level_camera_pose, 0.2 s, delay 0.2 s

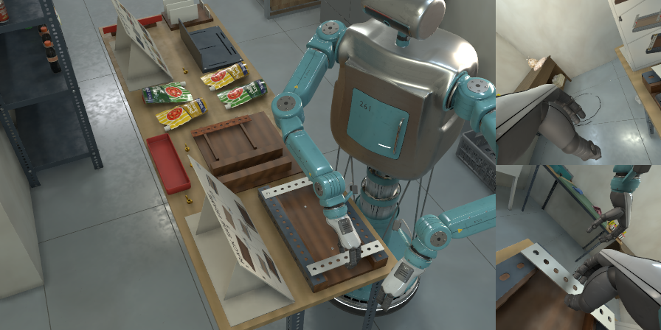R 239 1263 905, 0 100 -3, 38 -3 -92, 32, tips 15 24 124, 21 71 125, 4 71 125. L 315 1217 739, -7 100 7, 64 -1 77, 49, tips 16 3 124, 21 -61 125, 4 -61 125. Base. Camera 2178, -2 70 71, 100 3 0
R560816476500600497538497408032t500500500i500500500m500500500 L579804435493600507564499577049t500500500i500500500m500500500 B500500500

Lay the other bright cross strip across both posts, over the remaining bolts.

R560816476500600497538497408017t501508498i501494499m500496499
